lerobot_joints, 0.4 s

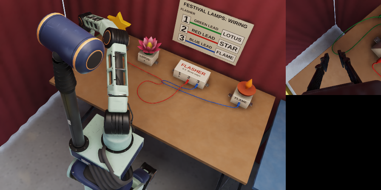R joints -30 53 32 69 -27 48 -1, 483 536 69, 13 28 -95, 90 -43 0, 38. Torso joints 244. Base. Camera -525 -355 1273, 57 26 -78, 49 -87 7
{"j1.pos": -30.3, "j2.pos": 53.0, "j3.pos": 32.2, "j4.pos": 68.9, "j5.pos": -27.5, "j6.pos": 47.8, "j7.pos": -1.5, "grip.pos": 27, "t1.pos": 244.1, "forward.pos": 0.0, "left.pos": 0.0, "turn_left.pos": 0.0}

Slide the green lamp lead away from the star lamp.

{"j1.pos": -32.2, "j2.pos": 58.0, "j3.pos": 30.6, "j4.pos": 65.8, "j5.pos": -28.5, "j6.pos": 45.5, "j7.pos": -1.4, "grip.pos": 27, "t1.pos": 244.1, "forward.pos": -0.1, "left.pos": 0.0, "turn_left.pos": 0.0}
